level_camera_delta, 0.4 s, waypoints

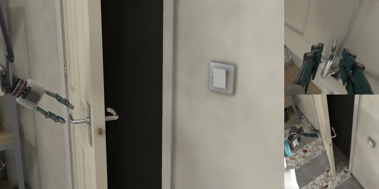R -283 342 1116, 76 58 30, 51 -81 29, 46. Camera 1380, 0 24 97, 100 1 0

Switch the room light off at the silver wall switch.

R501462421500500501493
